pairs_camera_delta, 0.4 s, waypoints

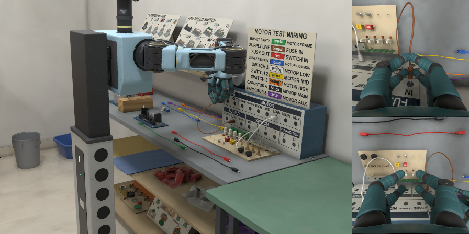R 204 -94 1866, -1 96 27, -51 -24 82, 20, tips 19 -18 131, 19 18 131, -19 18 131, -19 -18 131. L 202 -81 2050, 6 99 16, -52 -10 85, 0, tips 19 3 131, 19 -6 131, -19 -10 130, -19 11 130. Base. Camera 1437, 1 -96 -27

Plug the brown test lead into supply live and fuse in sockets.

R: position x=+0 y=+0 z=+0 grip=+1 thumb thumb_x=+0 thumb_y=-1 thumb_z=+0 index index_x=+0 index_y=+0 index_z=+0 middle middle_x=+0 middle_y=+1 middle_z=+0 ring ring_x=+0 ring_y=-1 ring_z=+0 | L: position x=+8 y=+2 z=+5 rotation rx=-0.2 ry=+0.6 rz=-0.2 thumb thumb_x=+0 thumb_y=-27 thumb_z=-18 index index_x=+0 index_y=+38 index_z=-31 middle middle_x=+0 middle_y=+36 middle_z=-26 ring ring_x=+0 ring_y=-36 ring_z=-26 | base forward=+0 left=+0 turn_left=+0.0
